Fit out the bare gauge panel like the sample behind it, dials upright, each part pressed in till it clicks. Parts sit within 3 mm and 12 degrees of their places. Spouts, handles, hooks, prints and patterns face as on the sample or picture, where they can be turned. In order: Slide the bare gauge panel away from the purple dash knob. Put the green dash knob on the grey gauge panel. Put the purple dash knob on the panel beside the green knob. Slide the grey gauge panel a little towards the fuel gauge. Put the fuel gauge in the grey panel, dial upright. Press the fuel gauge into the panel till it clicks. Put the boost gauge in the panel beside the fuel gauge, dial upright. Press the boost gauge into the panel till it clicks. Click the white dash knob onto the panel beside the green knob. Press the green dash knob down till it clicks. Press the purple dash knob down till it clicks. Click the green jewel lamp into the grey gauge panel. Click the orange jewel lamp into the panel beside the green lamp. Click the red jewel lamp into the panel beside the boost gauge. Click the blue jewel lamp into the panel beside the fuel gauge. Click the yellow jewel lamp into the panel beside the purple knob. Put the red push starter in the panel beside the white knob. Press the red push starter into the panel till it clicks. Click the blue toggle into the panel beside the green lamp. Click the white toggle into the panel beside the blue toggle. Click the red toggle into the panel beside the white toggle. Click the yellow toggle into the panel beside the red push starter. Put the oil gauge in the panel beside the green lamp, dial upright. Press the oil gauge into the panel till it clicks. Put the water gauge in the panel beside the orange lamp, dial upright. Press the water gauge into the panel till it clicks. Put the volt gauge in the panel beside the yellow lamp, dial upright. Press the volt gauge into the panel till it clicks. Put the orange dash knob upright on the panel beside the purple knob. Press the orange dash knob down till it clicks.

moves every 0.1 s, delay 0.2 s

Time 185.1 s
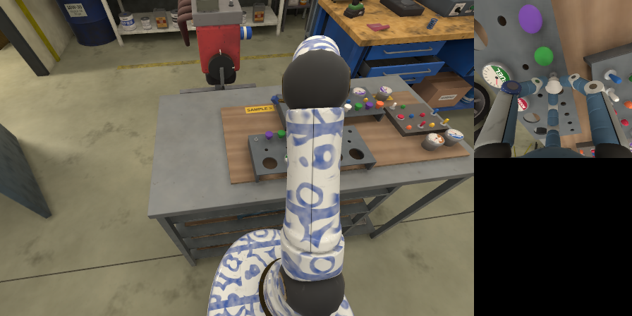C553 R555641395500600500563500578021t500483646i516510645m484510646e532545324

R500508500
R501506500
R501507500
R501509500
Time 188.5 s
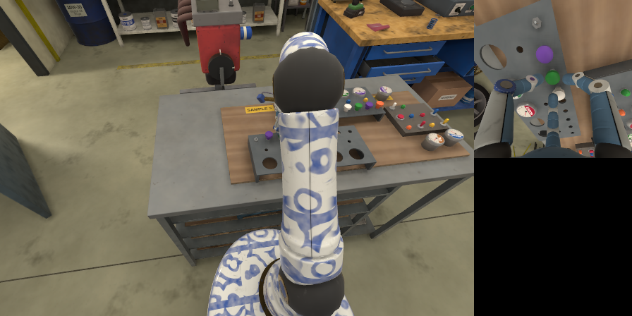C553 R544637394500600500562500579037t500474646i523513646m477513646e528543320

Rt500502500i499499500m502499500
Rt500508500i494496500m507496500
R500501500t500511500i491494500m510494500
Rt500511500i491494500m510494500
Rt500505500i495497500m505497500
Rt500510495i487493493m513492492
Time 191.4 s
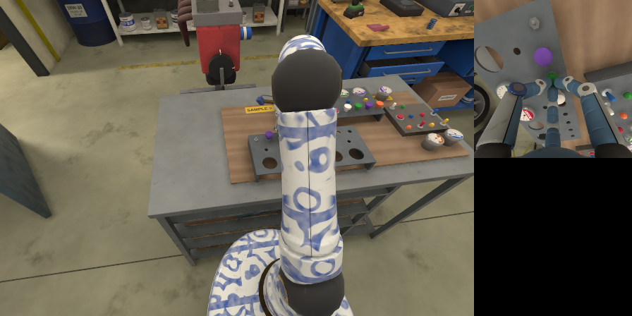C553 R542638394500600500561500579008t500489647i510506647m489507648e527543320

R469496495
R479502497500499500500m500499499
R492502499i500499499
Rt500500499
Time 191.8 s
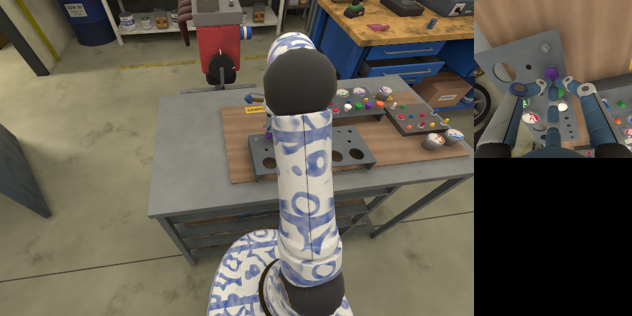C553 R533637392501600500560499580007t500489647i510506647m491506647e524542318

hold
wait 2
R500503500
R500507500
R501508500
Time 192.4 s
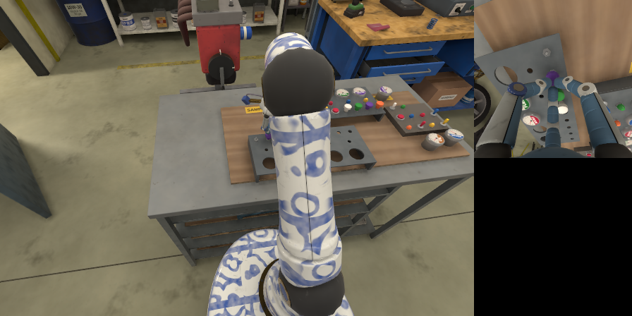C553 R532637392500600500559500580006t500489646i510505646m491505646e524542318

R501508500
R500509500
R499511500t500501500i499501500m501500500
R500511500t500505498i494498497m506497497
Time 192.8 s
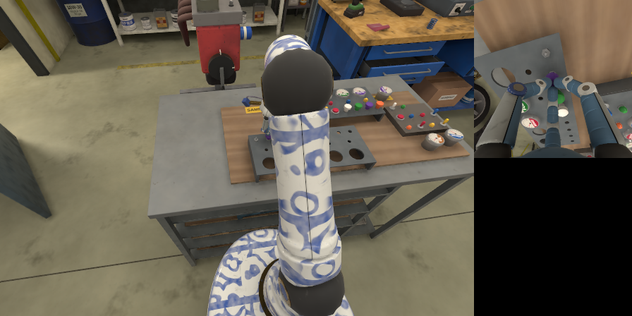C553 R532639393500600501559499580006t500489646i510505646m491505646e524543319

hold
R500510500
hold
R502507502i497498499
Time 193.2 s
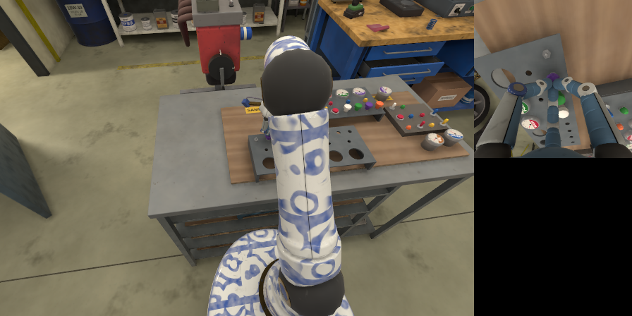C553 R532640392500600500559500580000t500491645i507504644m494504644e524543319

R507496504t500499500i500500501m499500500
R516485508500501500500t500494501i506503502m493504502
R532483515500503500500t500490501i510506502m490506502
R545489521500504500500m490506502
R553496526500504500500i506504501
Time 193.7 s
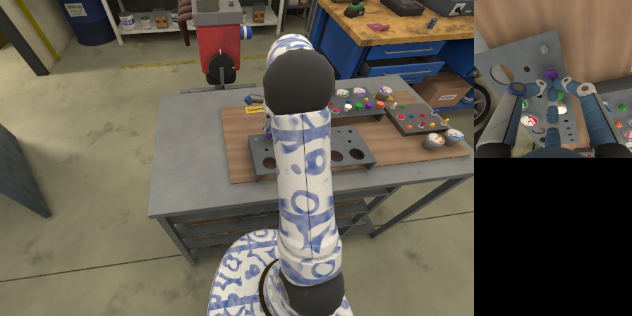C553 R537636394500600500560500580007t500488645i509505645m491505645e527544320

R553500525501504500500m497502501
R548503522501504500500
R539505518501503500500
R522505510
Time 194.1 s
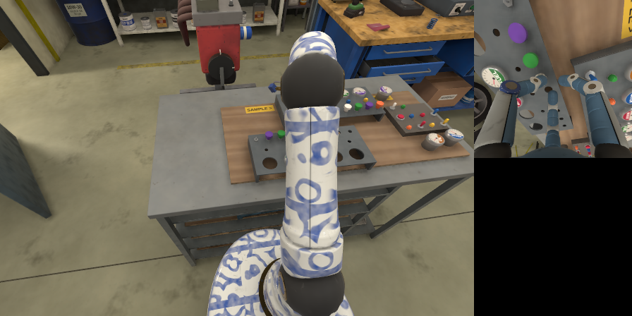C553 R561635406499600500566501575024t500480646i517510647m483510647e537552331

R508502503
hold
hold
hold
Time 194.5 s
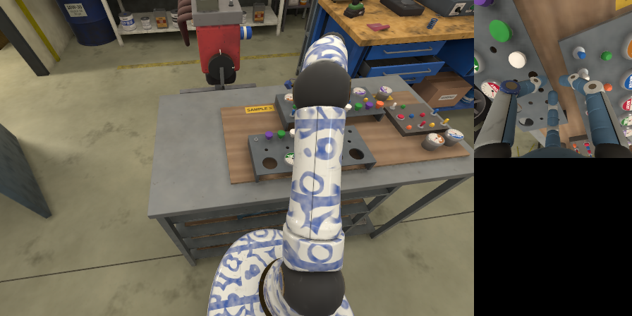C553 R567636409499600500567500575024t500480646i517510647m482510647e540556334

B500498500
B501493500
B502486500
R501501501 B503478500
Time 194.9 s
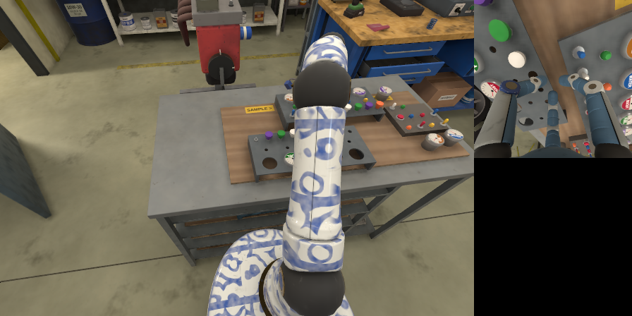C553 R567636409500600500567500575024t500480646i517510647m483510647e539555334

B504470499
B505464499
R501500500 B506458499
B507453499
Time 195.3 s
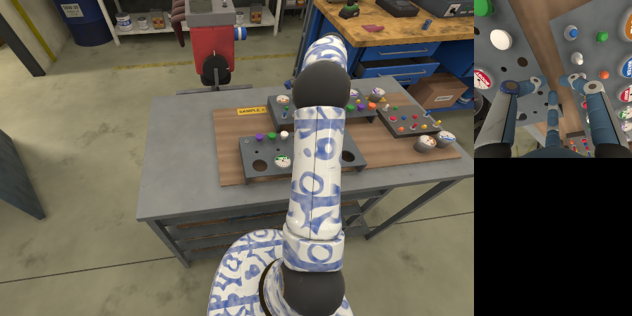C553 R567636409500600500567500575024t500480646i517510647m483510647e538556333

B507447499
B508443499
B508440499
B509436499
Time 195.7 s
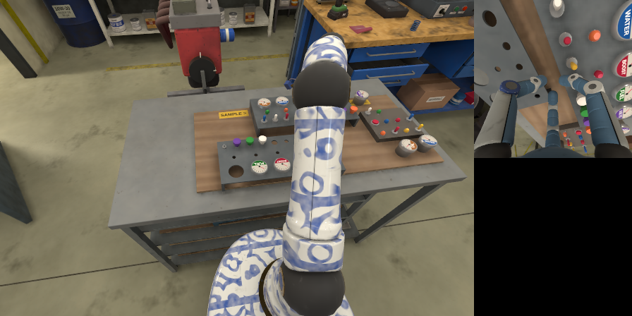C553 R567636409500600500567500575024t500480646i517510647m483510647e540556334

B509435499
B509435499
B509435499
B509435499
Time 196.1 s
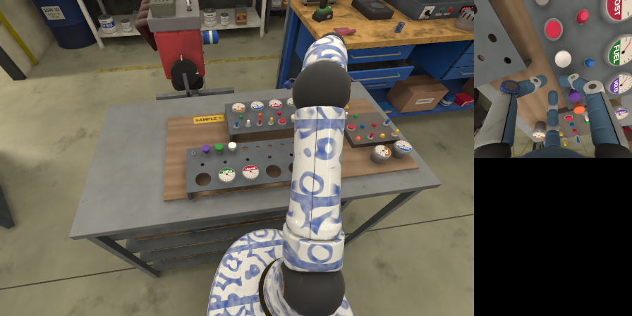C553 R567636409500600500567500575024t500480646i517510647m483510647e540556334

B509436499
B508440498
B507443498
B507449499
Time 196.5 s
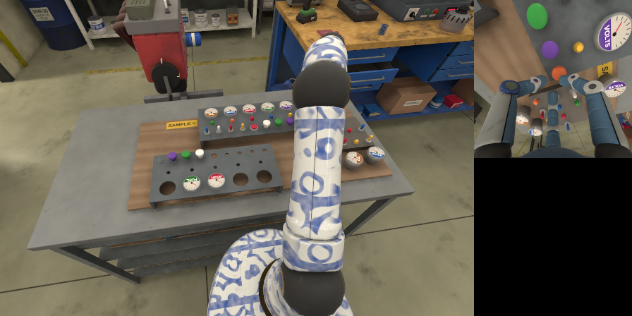C553 R567636409500600500567500575024t500480646i517510647m483510647e537556333

B507453500
B506459499
B505464499
B504471499
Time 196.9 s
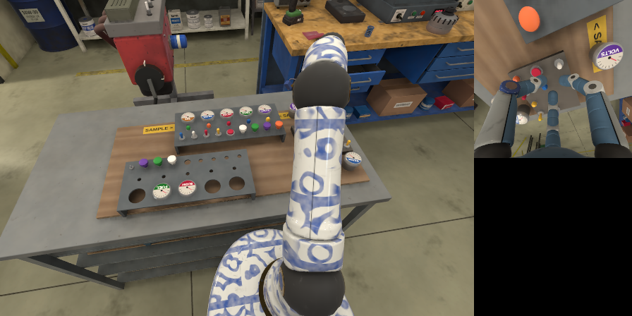C553 R567636409500600500567500575024t500480646i517510647m483510647e538556333

B503479500
B502486500
B501493500
hold
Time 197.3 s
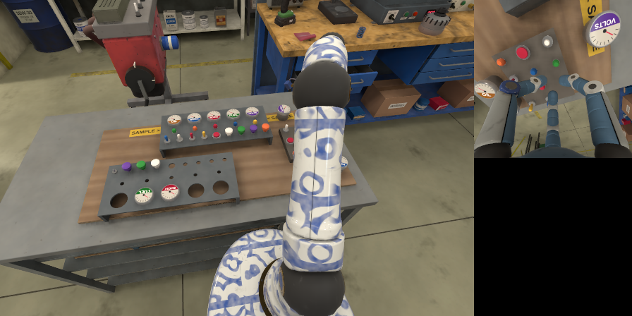C553 R567636409500600500567500575024t500480646i517510647m483510647e539556334

hold
hold
hold
R493505501500502500500
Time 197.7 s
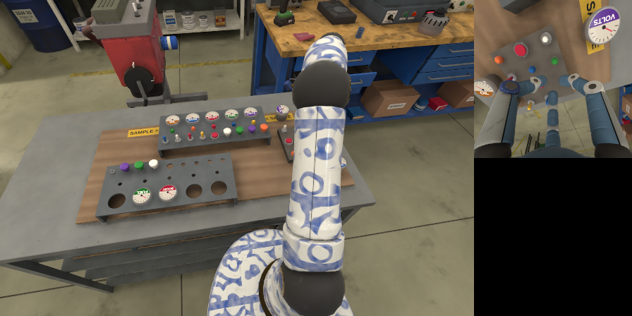C553 R567636409500600500567500575024t500480646i517510647m483510647e540556334

R488513503500504500500
R490525503500505500500
R496533501500504500500
R499525500
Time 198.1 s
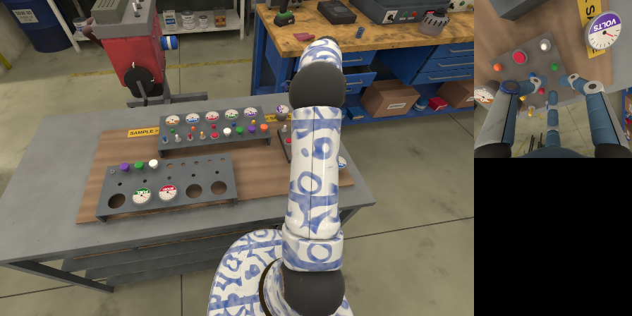C553 R563642410500600500570500571024t500480646i517510647m483510647e538557335

R500510500500501500500
hold
hold
hold
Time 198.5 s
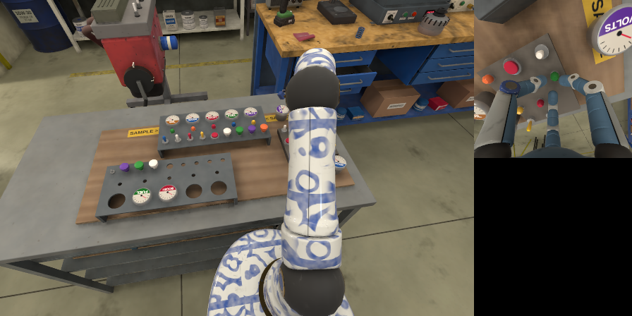C553 R563649410500600500572500570024t500480646i517510647m483510647e538560337

R498504502
R497509504
R498511504
R499511501
R500507500
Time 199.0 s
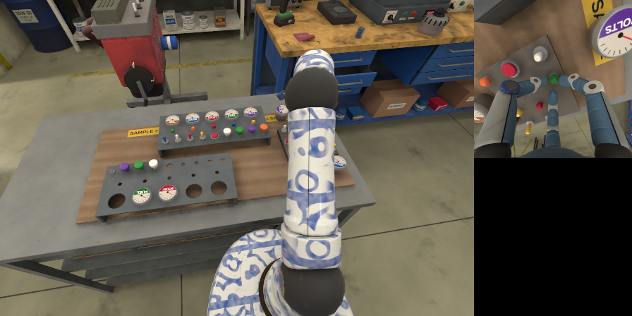C553 R562651411500600500572500570024t500480646i517510647m483510647e538561338

hold
hold
hold
Rt500505500i496498500m505497500
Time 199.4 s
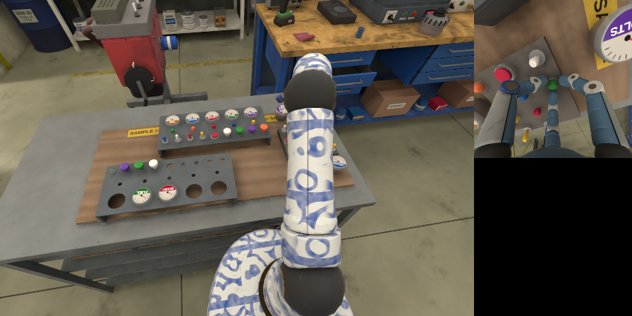C553 R562654411500600500572500570024t500480646i517510647m483510647e538562339

hold
Ri496497500m505497500
Rt500505500i496497500m505497500
Rt500499500i498499500m501500500
Rt500507496i490495494m511494494
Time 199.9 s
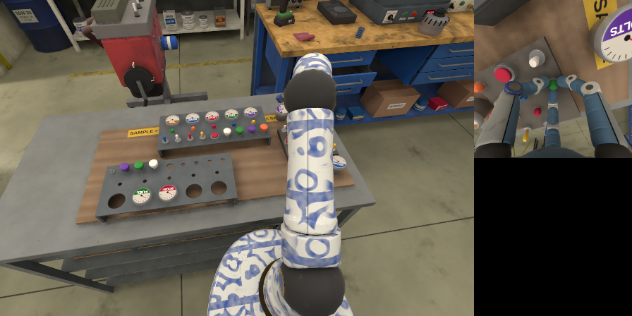C553 R562654411500600500572500570014t500485647i514508647m487507648e538562339

Rt500515491i481489487m520489486
Rt500521488i474485481m526485480
R499491499i476486482
R499476499m524486482
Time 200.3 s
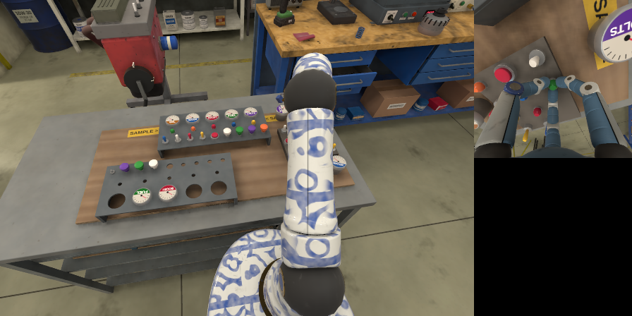C553 R562654411500600500572500570011t500486646i512507646m489507646e538562339

R491467492
R476467483
R464473474
R458482469499500499500
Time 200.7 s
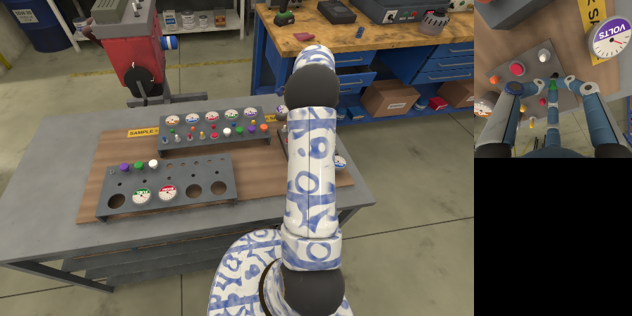C553 R555640406500600501572500570011t500486646i512507646m489507646e535554333

R455491467
R454496466
R454499466
R453499465
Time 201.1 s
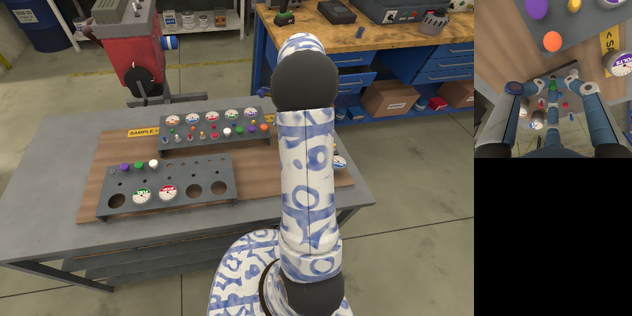C553 R537637392500600501572499570011t500486646i512507646m489507646e526543319

R453500466
R455500466
R455500466
R455499466i476486483m524485482
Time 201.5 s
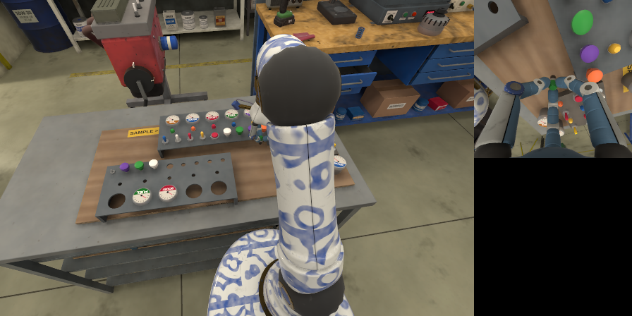C553 R519637378500600501572499570011t500486646i512507646m489507646e521536306

R454500467
R454501466
R457502468
R462504471
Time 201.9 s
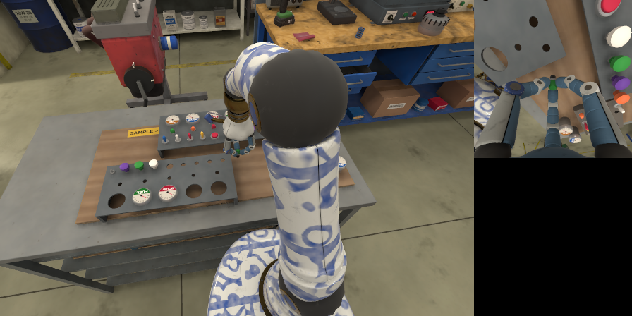C553 R497637361500600501572500570011t500486646i512507646m489506646e519532296

R472506479
R487506491
R497504499500500500500
hold
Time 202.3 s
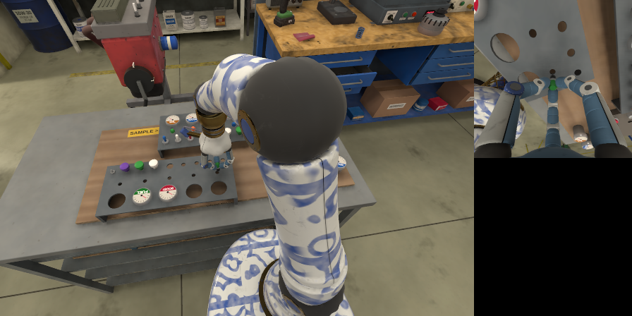C553 R487640354500600500572500570011t500486646i512507646m489506646e516531293

R501501500
hold
R500500500i477486483m523484482
hold
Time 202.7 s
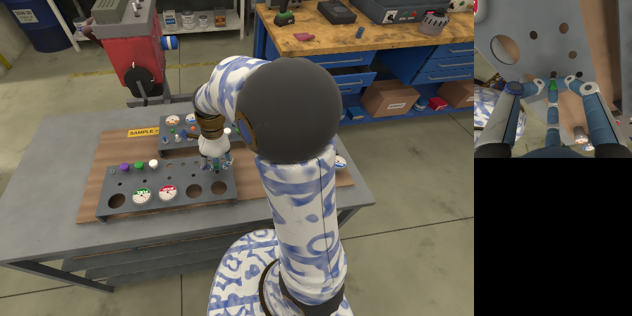C553 R487640354500600500572500570011t500486646i512507646m489506646e516532293

hold
hold
R501499500501500505500
R502498500502500512500
R503497499503500517500
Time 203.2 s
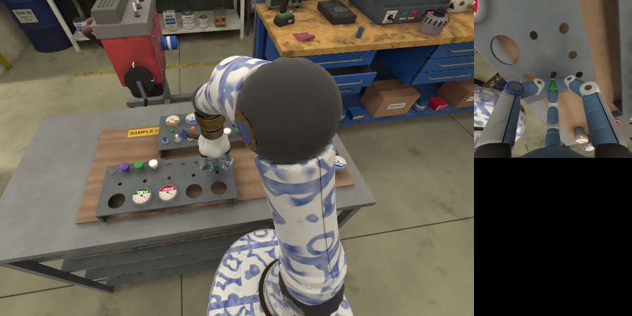C553 R487640354497600501572501570011t500486646i512507645m489506646e517531292

R503497499504500519500
R504498500504500520500
R506499500504500520500
R506500500504500520500
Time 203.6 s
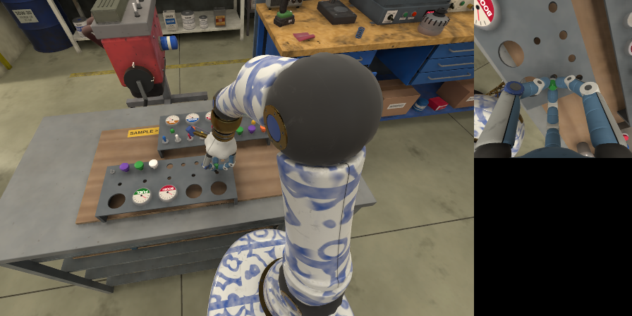C553 R488639354475597505570515570011t500486646i512507645m489506646e526529290

R504502500504500520500
R502502501503500515500
R501501501502500508500
R500500500501500504500
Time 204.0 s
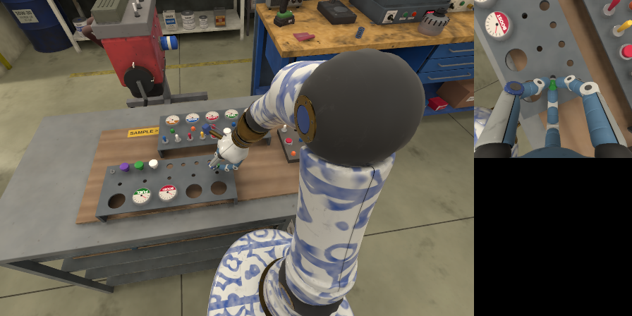C553 R489639354447584510563531571011t500486646i512507645m489506646e530528291

hold
hold
R499500500499499496500
R498500500498499492500
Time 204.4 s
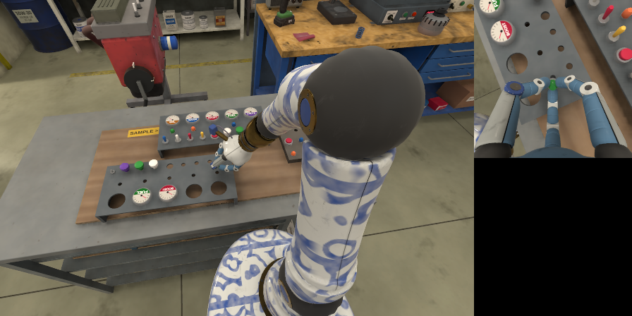C553 R489639354444582511562533571011t500486646i512507645m489506646e531529292

R497499500498500489500
R496499500497500487500
R495499501497500486500
R495500501496500484500
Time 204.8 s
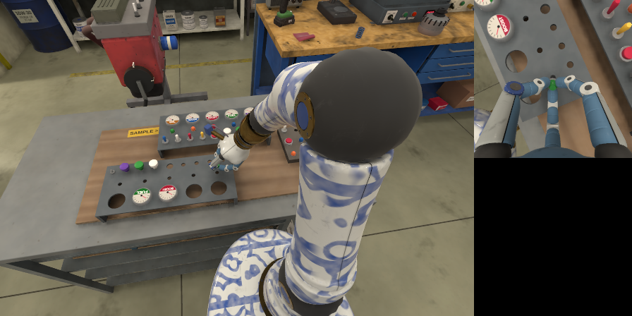C553 R488639354457590508566526571011t500486646i512507645m489506646e528528290

R495501501494500477500
R495502501493500470500e465510510
R497502502495501477500
R499501501498501487500
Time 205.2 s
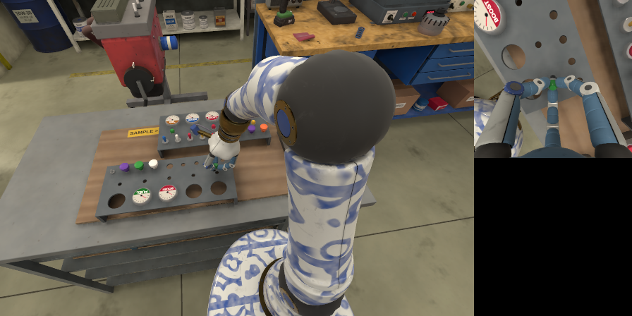C553 R487640355482598501571512570011t500486646i512507645m489506646e519531293

hold
hold
hold
hold
